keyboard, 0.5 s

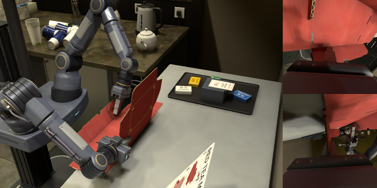R -78 727 880, 42 25 88, -87 -16 46, 3. L -139 758 1115, -30 88 -36, -32 -45 -83, 0. Base. Camera 796, -2 51 86, 100 3 0

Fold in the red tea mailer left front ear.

R> x2 L> d47 r14 w59 k9 q1 l5
